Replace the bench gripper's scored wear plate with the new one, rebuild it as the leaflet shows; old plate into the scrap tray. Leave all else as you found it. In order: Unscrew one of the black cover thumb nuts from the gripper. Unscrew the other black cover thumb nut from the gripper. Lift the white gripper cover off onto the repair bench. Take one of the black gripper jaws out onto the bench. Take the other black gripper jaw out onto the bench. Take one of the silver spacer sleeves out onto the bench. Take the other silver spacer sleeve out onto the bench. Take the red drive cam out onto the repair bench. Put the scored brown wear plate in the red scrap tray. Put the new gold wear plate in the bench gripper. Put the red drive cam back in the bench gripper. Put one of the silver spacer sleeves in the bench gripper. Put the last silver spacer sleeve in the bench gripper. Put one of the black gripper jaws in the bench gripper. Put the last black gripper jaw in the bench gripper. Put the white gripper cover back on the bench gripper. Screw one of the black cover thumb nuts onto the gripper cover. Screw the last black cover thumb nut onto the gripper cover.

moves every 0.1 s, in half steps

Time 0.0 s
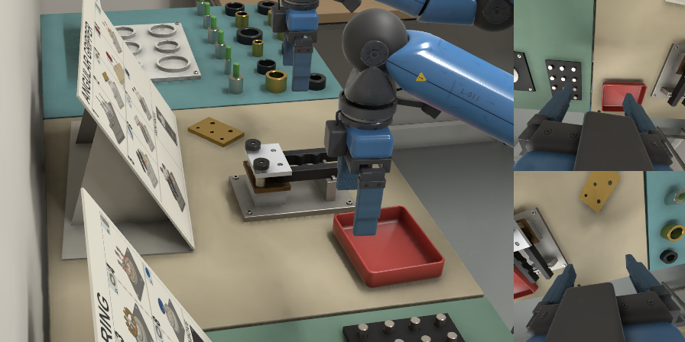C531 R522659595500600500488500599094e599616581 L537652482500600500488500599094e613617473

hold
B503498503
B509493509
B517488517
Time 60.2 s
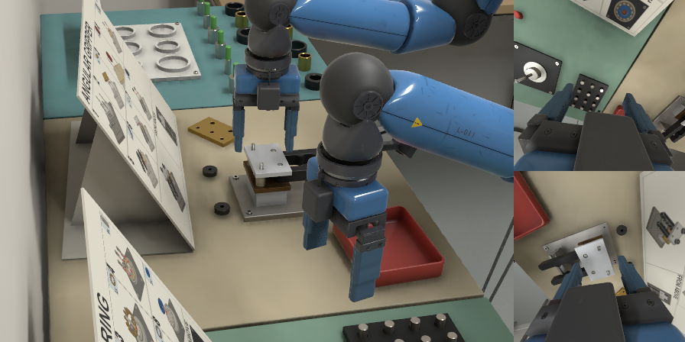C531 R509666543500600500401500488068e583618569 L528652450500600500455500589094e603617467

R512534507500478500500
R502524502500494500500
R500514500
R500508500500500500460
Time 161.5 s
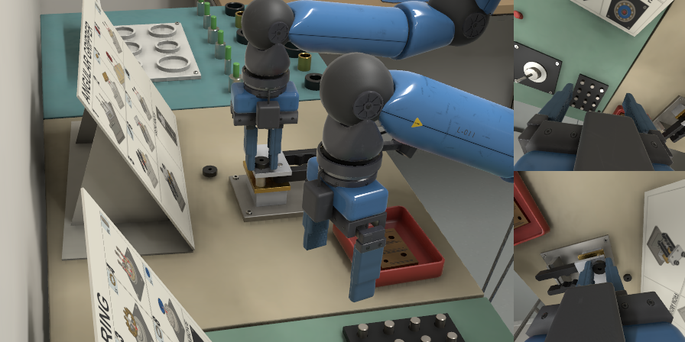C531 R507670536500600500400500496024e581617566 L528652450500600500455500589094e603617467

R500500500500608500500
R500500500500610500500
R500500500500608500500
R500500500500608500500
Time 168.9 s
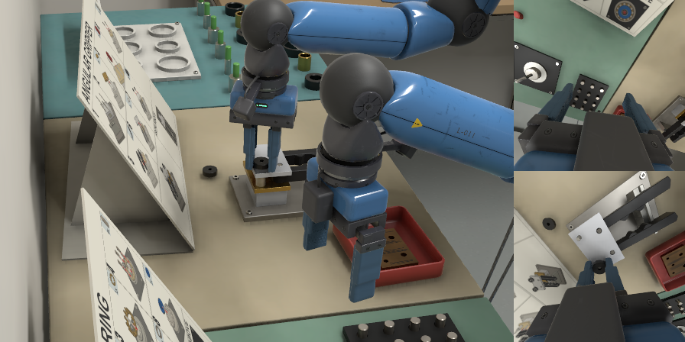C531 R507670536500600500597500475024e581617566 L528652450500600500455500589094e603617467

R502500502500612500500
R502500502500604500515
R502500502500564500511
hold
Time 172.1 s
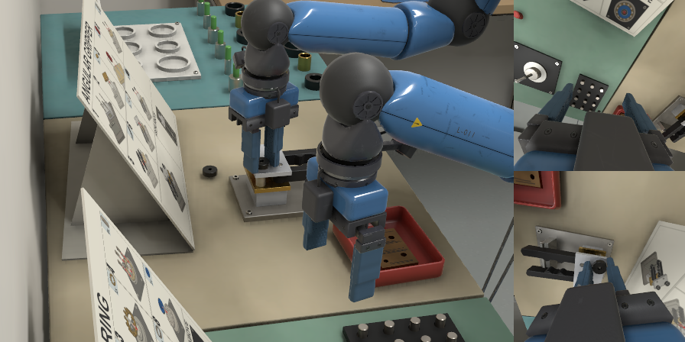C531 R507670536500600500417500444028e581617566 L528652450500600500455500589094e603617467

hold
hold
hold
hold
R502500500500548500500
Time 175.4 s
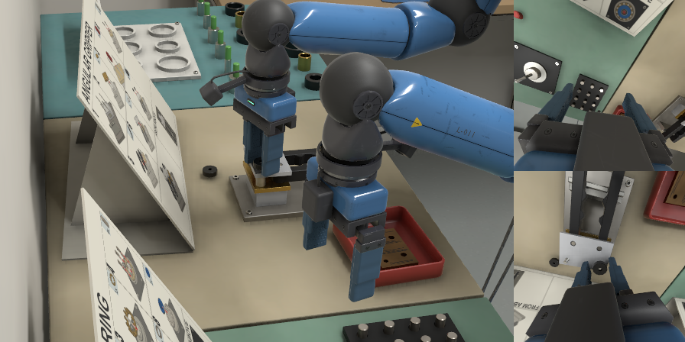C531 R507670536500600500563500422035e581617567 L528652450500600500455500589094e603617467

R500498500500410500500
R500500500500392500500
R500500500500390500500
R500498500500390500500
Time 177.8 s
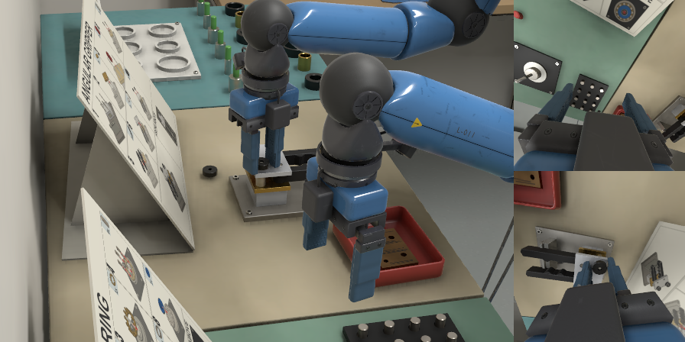C531 R507670536500600500417500444025e581617566 L528652450500600500455500589094e603617467

R500498500
hold
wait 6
R502496502500544500500
R502498502500590500500
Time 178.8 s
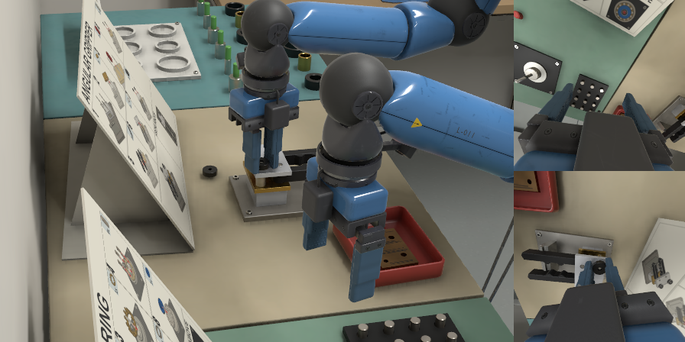C531 R507670536500600500410500456024e581617567 L528652450500600500455500589094e603617467

R502496500500604500500
R502496500500606500500
R502496500500606500500
R502496502500606500500
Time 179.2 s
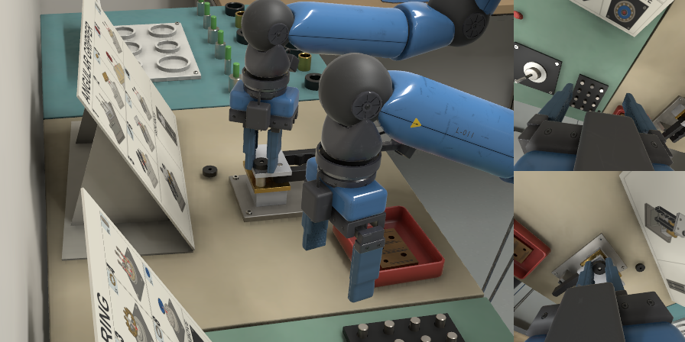C531 R507670536500600500406500535024e581617567 L528652450500600500455500589094e603617467

R502498502500606500500
R502498502500606500500
R502498500500606500500
R502496500500606500500
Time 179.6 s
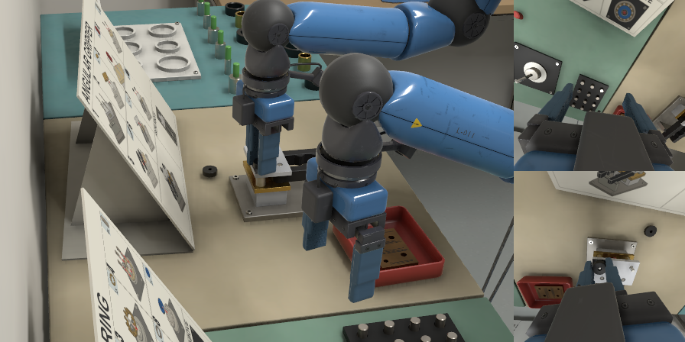C531 R507670536500600500452500588024e581617567 L528652450500600500455500589094e603617467

R502496500500606500500
R502498500500606500500
R502498500500606500500
R502498500500606500500
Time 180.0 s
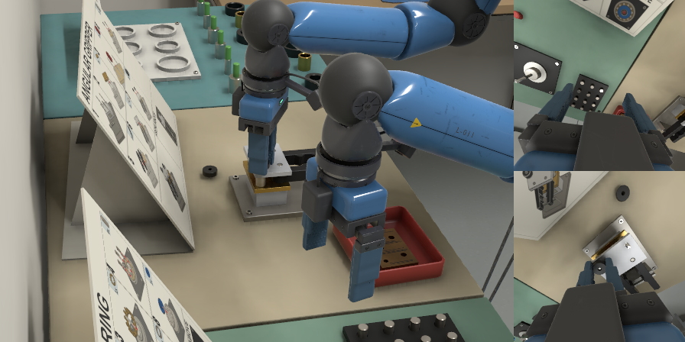C531 R507670536500600500531500595024e581617566 L528652450500600500455500589094e603617467

R502498500500606500500
R502496500500606500500
R502496500500606500500
R502498500500606500500
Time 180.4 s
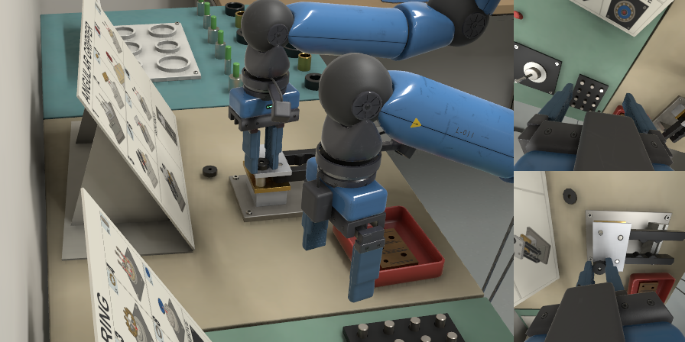C531 R507670536500600500594500533024e581617566 L528652450500600500455500589094e603617467

R502498500500606500500
R502498500500598500500
R502498500500560500500
R502498500500520500500
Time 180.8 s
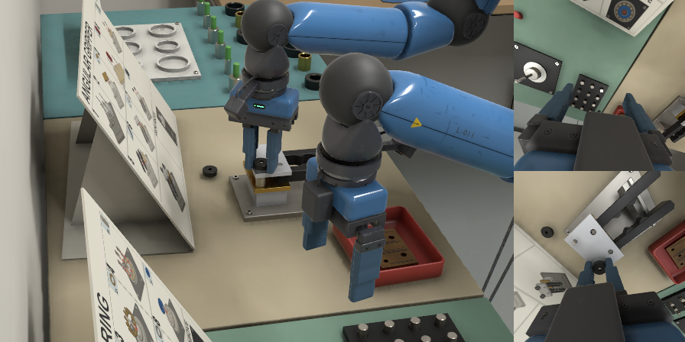C531 R507670536500600500595500468024e581617566 L528652450500600500455500589094e603617467

hold
hold
R502498500500502500515
R502498500500502500511
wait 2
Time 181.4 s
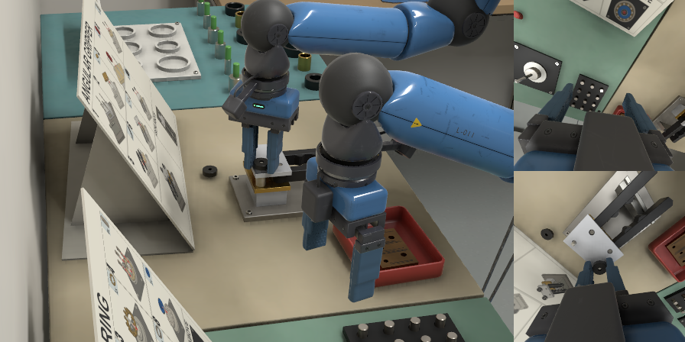C531 R507670536500600500594500467034e581617566 L528652450500600500455500589094e603617467

hold
R500498500
R500496500
R500492500
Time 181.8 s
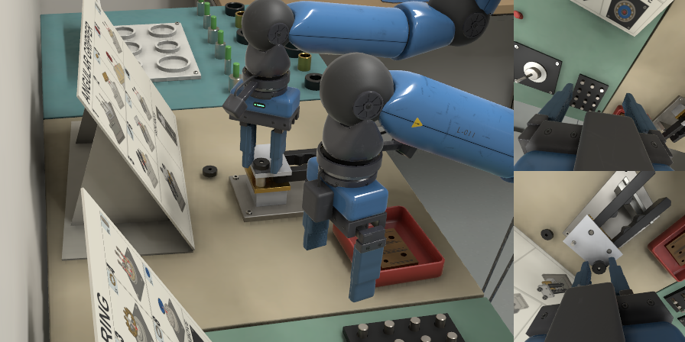C531 R508670536500600500594500466035e581617566 L528652450500600500455500589094e603617467

R500484500
R500478500
R491476510500484500500
R476478527500458500500
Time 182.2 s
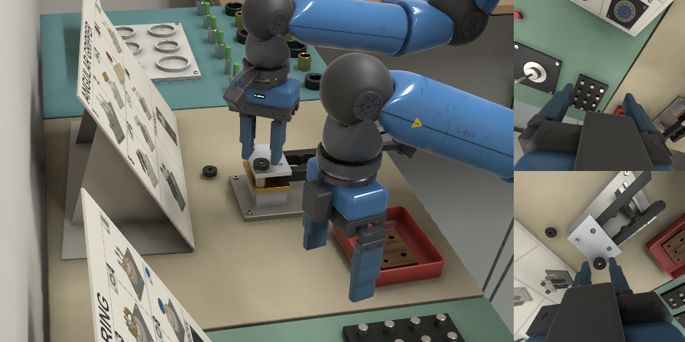C531 R507666537500600500596500471035e580616566 L528652450500600500455500589094e603617467

R465484542500432500500
R461498548500410500500
R461510546500398500500
R463514542500392500500
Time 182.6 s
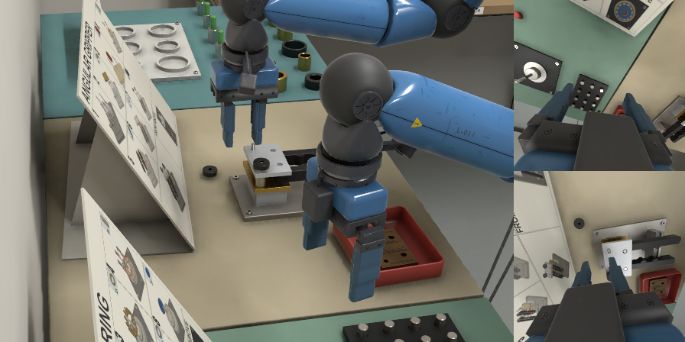C531 R498665546500600500594500534035e575614569 L528652450500600500455500589094e603617467

R466518540500392500500
R468522540500392500500
R470530538500388500500
R468540538500388502500
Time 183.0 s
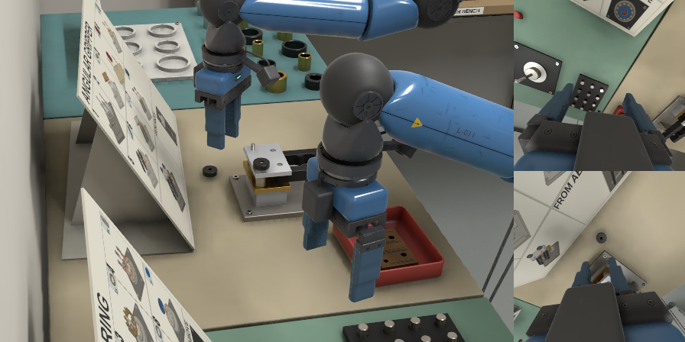C531 R491670555501600500537500593035e569611571 L528652450500600500455500589094e603617467

R472548534500400502500
R483546521500426500500
R491536510500456500500
R498516502500482502500
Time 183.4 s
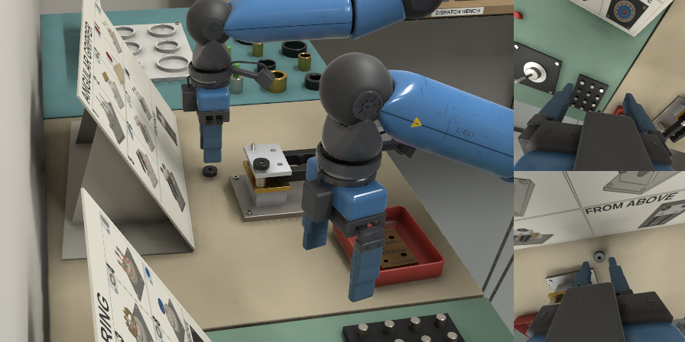C531 R487680560501600500482501598035e564608573 L528652450500600500455500589094e603617467

hold
hold
hold
R500500500
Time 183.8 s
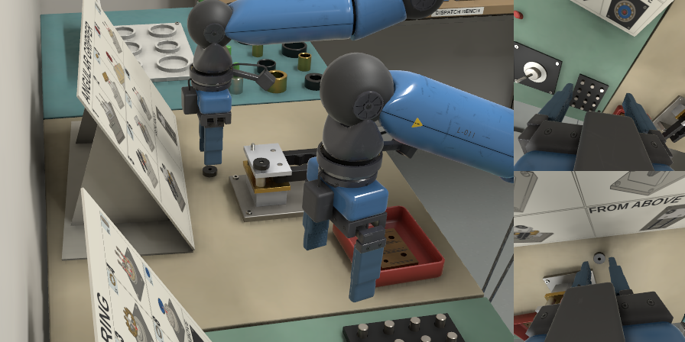C531 R487681560500600499478500598035e564609573 L528652450500600500455500589094e603617467

R500502500
R500512500
R500526500
R500532500
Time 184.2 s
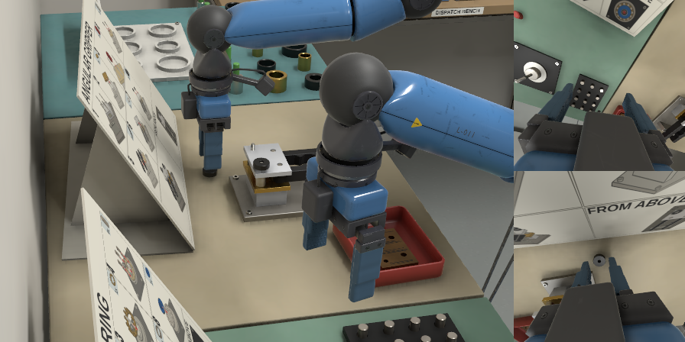C531 R486683560500600499478500598035e564608573 L528652450500600500455500589094e603617467

R498530500
R498522500
R500514500502498500500
R502508500
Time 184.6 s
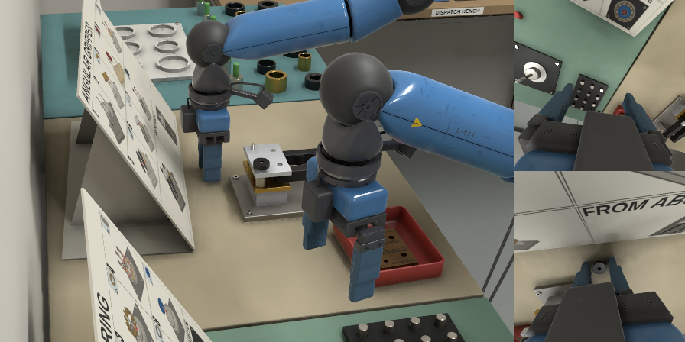C531 R486689560500600500478500598035e561606572 L528652450500600500455500589094e603617467

hold
hold
R500498500500500500465
hold
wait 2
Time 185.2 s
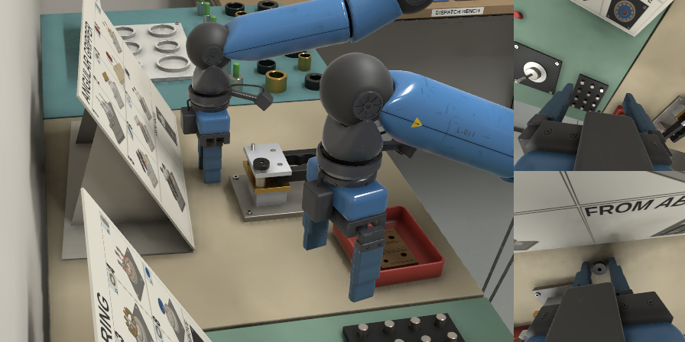C531 R486690560500600500477500597031e561606572 L528652450500600500455500589094e603617467

hold
hold
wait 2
R502498500
R502494500
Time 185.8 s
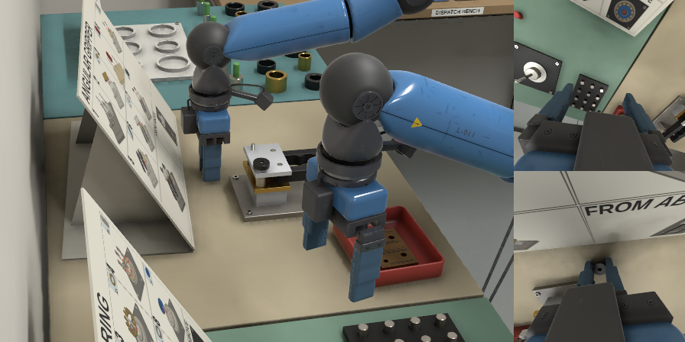C531 R486689560500600500477500597024e561606572 L528652450500600500455500589094e603617467

R500490500
R500484500500498500500
R502476500500480500500
R502470498500458500500
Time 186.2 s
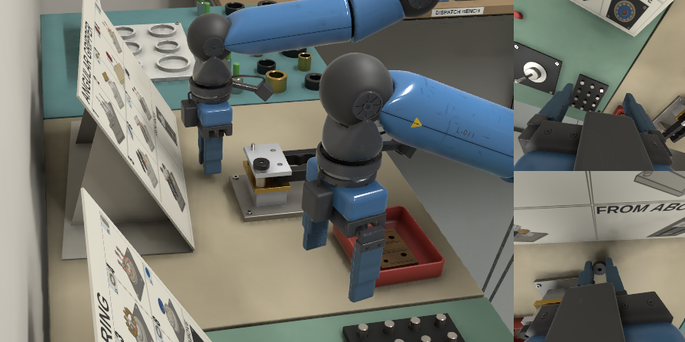C531 R486685560500600500467500594024e563608572 L528652450500600500455500589094e603617467

R504462496500430500500
R508458496500404500500
R512460495500394498500
R512464493500392498500
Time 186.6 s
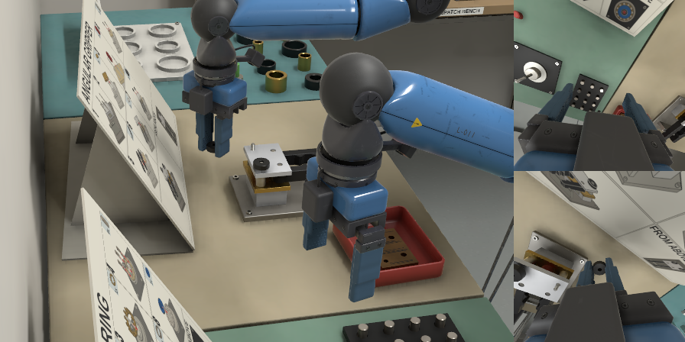C531 R488676559500600500412500548024e566610572 L528652450500600500455500589094e603617467

R514470493500394500500
R517474491500394500500
R519474489500392500500
R521476489500392498500
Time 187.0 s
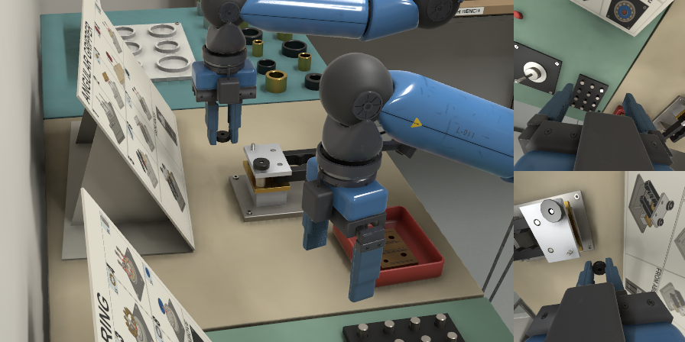C531 R492671557500600500402500478024e570612572 L528652450500600500455500589094e603617467

R523478487500392498500
R525482485500392500500
R531484484500392500500
R533486482500396500500
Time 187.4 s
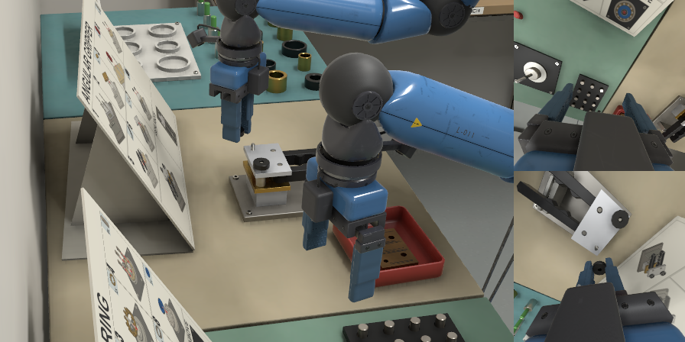C531 R498666554500600500460500408024e575615572 L528652450500600500455500589094e603617467

R535496480500406500500
R535502482500424500500
R521502489500456500500
R506502496
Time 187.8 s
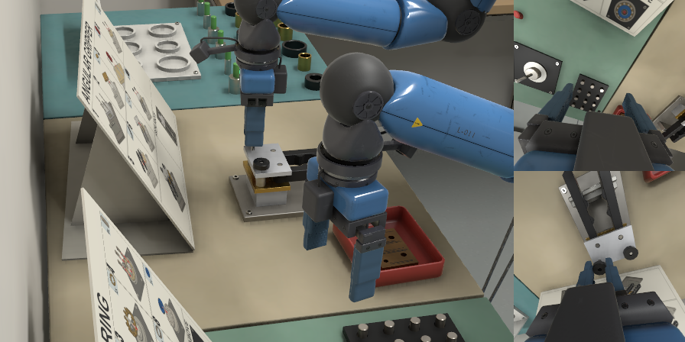C531 R504666551499600500506500400024e581617571 L528652450500600500455500589094e603617467

hold
hold
hold
hold
R502502500
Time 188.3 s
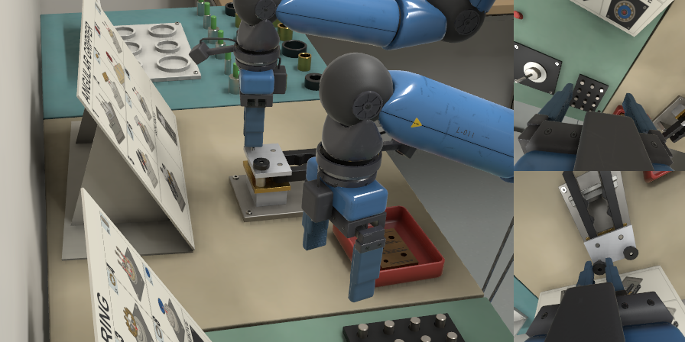C531 R504667551500600500505500400024e581617571 L528652450500600500455500589094e603617467

R502504500
R502508500
R500512500
R500512500
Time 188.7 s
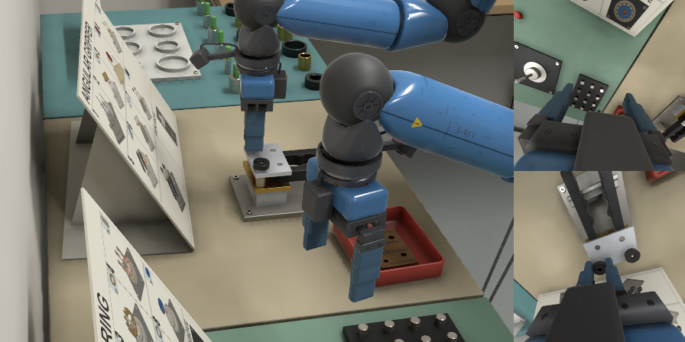C531 R504669551500600500505500400024e581617571 L528652450500600500455500589094e603617467

R500508500
R500504500
hold
hold
hold
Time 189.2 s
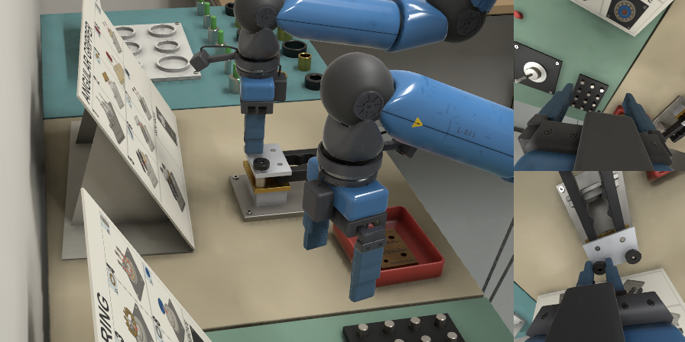C531 R504670551500600500505500400024e581617571 L528652450500600500455500589094e603617467

R500502500500546500500
R500502500500592500500
R500502500500608500500
R500502500500610500500
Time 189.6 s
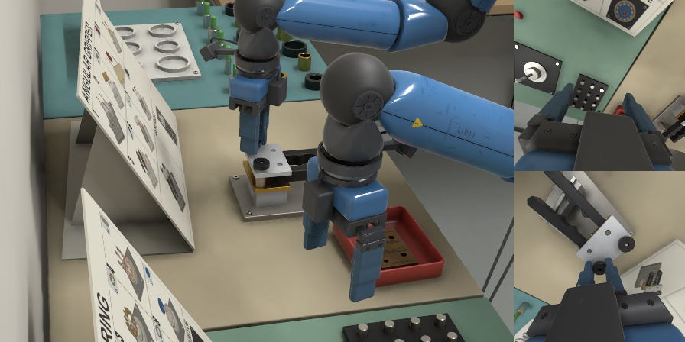C531 R504670551500600500452500412024e581617571 L528652450500600500455500589094e603617467

R500502502500608500500
R500502502500608500500
R500502502500610500500
R500502502500610500500
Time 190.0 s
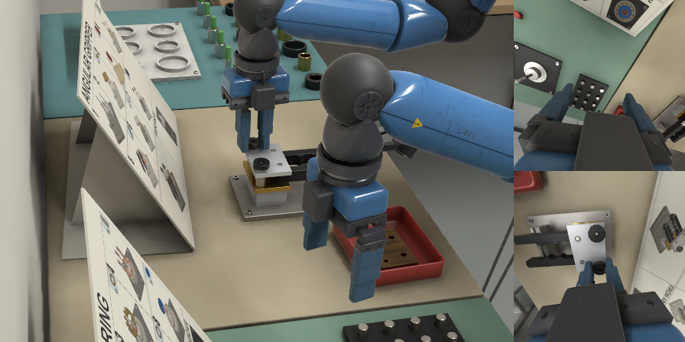C531 R504670550500600500403500477024e581617571 L528652450500600500455500589094e603617467

R500502502500610500500
R500502502500608500500
R502502502500608500500
R502502502500610500500
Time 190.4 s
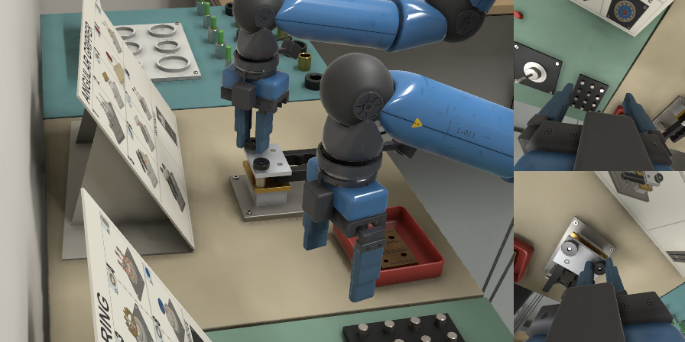C531 R504670550500600500418500557024e581617571 L528652450500600500455500589094e603617467

R502502502500610500500
R502502502500608500500
R502502500500608500500
R502502500500608500500
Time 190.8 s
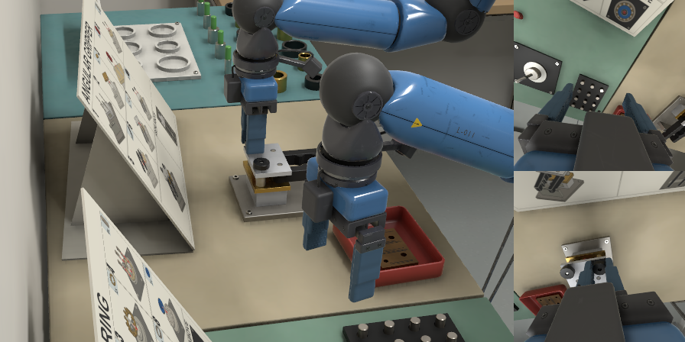C531 R504670551500600500488500599024e581617571 L528652450500600500455500589094e603617467

R502502500500608500500
R502502500500608500500
R502502500500608500500
R502502500500608500500
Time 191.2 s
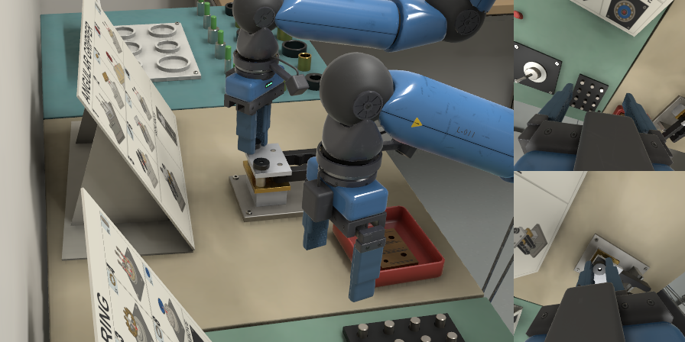C531 R504670551500600500565500576024e581617571 L528652450500600500455500589094e603617467

R502502500500610500500
R502502500500608500500
R502502500500608500500
R502502500500608500500
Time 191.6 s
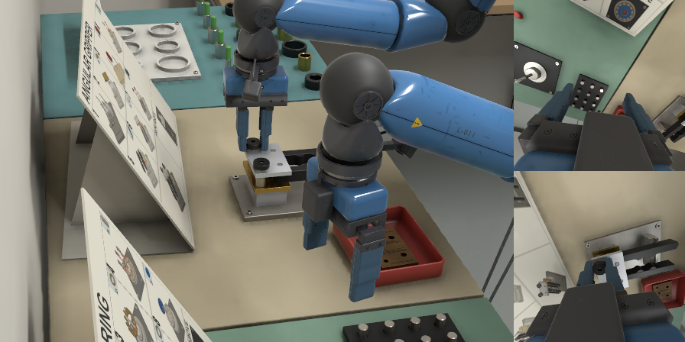C531 R504670551500600500600500502024e581617571 L528652450500600500455500589094e603617467

R500502500500608500500
R500502500500608500500
R500502500500610500500
R500502500500602500515
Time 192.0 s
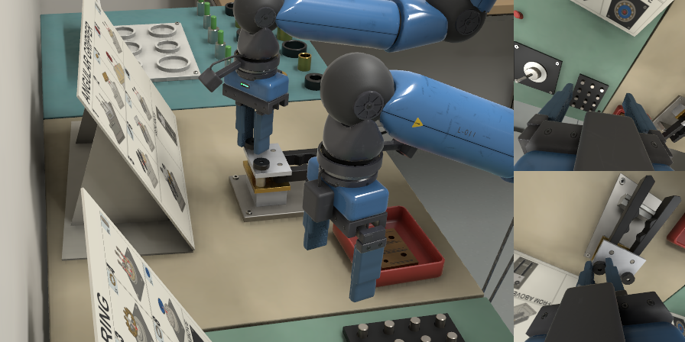C531 R504670551500600500575500434024e581617571 L529652450500600500455500589094e603617467

R500502500500562500511
hold
hold
hold
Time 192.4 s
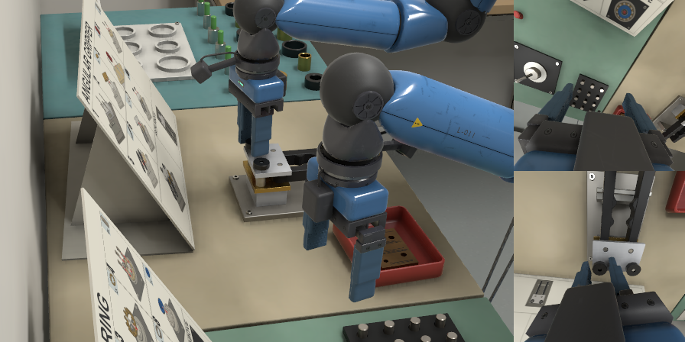C531 R504670551500600500545500411035e581617571 L528652450500600500455500589094e603617467

R500498500500500500500
R500498500500492500500
R500498498500452500500
R500496500500410500500
